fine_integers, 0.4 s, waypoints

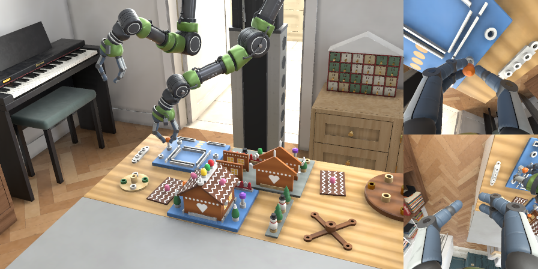R 500 -408 322, 19 -8 -98, -23 96 -13, 29, tips 0 -24 145, 12 23 146, -12 23 146. L 474 -199 67, -2 2 -100, 49 -87 -2, 12, tips 0 14 145, 12 -14 146, -12 -16 146. Base. Camera 1863 635 951, -79 -39 -48, -41 91 -7
49963,-40773,32157,-3633,29341,-1580,2935,0,-2392,14533,1152,2252,14606,-1151,2253,14606,47434,-19933,6739,-30173,-7961,168,1218,0,1416,14514,1152,-1391,14588,-1152,-1631,14619,0,0,0

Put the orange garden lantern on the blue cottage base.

49974,-40766,32154,-3635,29343,-1591,2979,0,-2417,14540,1152,2285,14615,-1151,2285,14615,47501,-19936,6799,-30173,-7966,165,1215,0,1529,14523,1151,-1442,14590,-1151,-1685,14621,1,1,-2
